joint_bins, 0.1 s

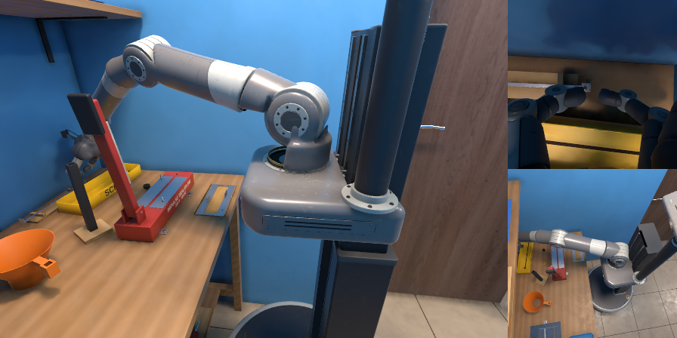R joints 14 70 -16 54 32 38 33, 872 -283 60, 50 -4 -87, -1 -100 4, 16, tips 0 -21 157, 30 125 157, 0 19 160, -30 124 157. Torso joints 811. Base. Camera 85 561 511, 11 -90 -43, -99 -12 -1

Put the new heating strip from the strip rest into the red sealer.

128 132 128 123 128 129 129 28 128 128 128 128 128 128 128 128 128 128 128 128 128 128 128 128
